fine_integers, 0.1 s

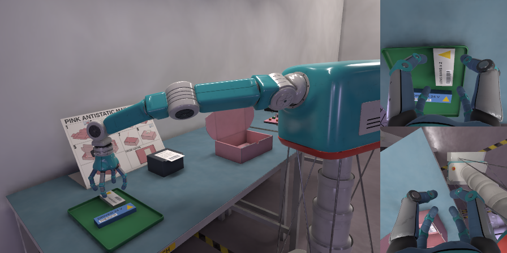R 296 -152 946, 0 9 -100, -70 71 7, 35, tips 0 -24 123, 25 0 123, 0 24 123, -25 0 123. L 249 823 855, -1 1 -100, 91 -42 -1, 84, tips 0 49 123, 48 0 123, 0 -48 123, -48 0 123. Base. Camera -605 869 1282, 89 -38 -27, -41 -91 -5
29600,-15150,94620,-11713,28758,1342,3547,0,-2442,12296,2463,0,12283,0,2446,12342,-2465,0,12276,24885,82306,85479,-26361,-16834,63,8382,0,4875,12305,4807,0,12300,0,-4847,12320,-4823,0,12293,0,0,0

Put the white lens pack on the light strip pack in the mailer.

29574,-15119,94628,-11711,28761,1334,3517,0,-2450,12295,2473,0,12279,0,2456,12338,-2476,0,12272,24046,81988,82460,-26370,-16838,69,8560,0,4967,12304,4829,0,12301,0,-4871,12320,-4913,0,12292,1,2,-5
